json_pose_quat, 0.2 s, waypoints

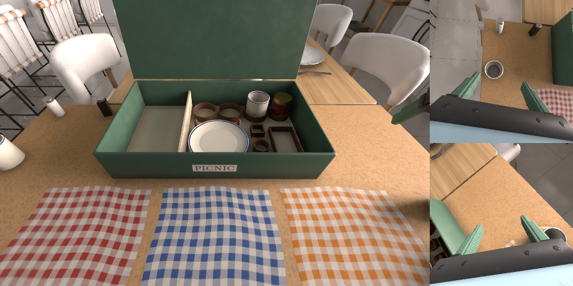R 502 -415 153, 44 -22 -87, -45 -89 -1, 81. L 486 533 183, 46 -10 -88, -18 -98 2, 88. Base. Head 0 48. Camera 241 0 391, 67 0 -74, 0 -100 0
{"right": {"position": [0.502, -0.415, 0.153], "rotation": [0.055, 0.940, -0.227, 0.248], "gripper": 0.081}, "left": {"position": [0.486, 0.533, 0.183], "rotation": [0.031, 0.967, -0.085, 0.239], "gripper": 0.088}, "base": [0.000, 0.000, 0.000], "head": [-0.001, 0.839]}

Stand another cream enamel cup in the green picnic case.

{"right": {"position": [0.466, -0.442, 0.149], "rotation": [0.051, 0.944, -0.210, 0.250]}, "left": {"rotation": [0.030, 0.967, -0.084, 0.239]}}
